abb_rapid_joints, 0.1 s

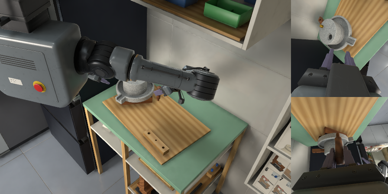R joints 18 82 -50 102 -33 24 38, 406 -355 213, 27 67 -69, -93 38 1, 28. L joints 25 19 -61 118 -41 -76 6, 387 -73 251, 53 -35 -77, -78 15 -61, 38. Torso joints 689. Base. Camera -619 -580 1125, 71 21 -67, 29 -96 1
T_ROB_R: MoveAbsJ [18.3,81.8,-50.4,102.0,-33.4,24.2,37.9], vmax, fine, tool0;
T_ROB_R: g_MoveTo 27.7;
T_ROB_L: MoveAbsJ [25.0,18.6,-61.3,118.2,-41.2,-75.6,5.7], vmax, fine, tool0;
T_ROB_L: g_MoveTo 38.4;
Set_torso [689.5];
Set_base [0.0,0.0,0.0];

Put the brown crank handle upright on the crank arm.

T_ROB_R: MoveAbsJ [26.7,73.1,-48.4,96.1,-44.1,20.8,37.2], vmax, fine, tool0;
T_ROB_R: g_MoveTo 0.5;
T_ROB_L: MoveAbsJ [25.0,18.6,-61.2,118.2,-41.3,-75.5,5.7], vmax, fine, tool0;
Set_base [-0.1,-0.1,0.0];
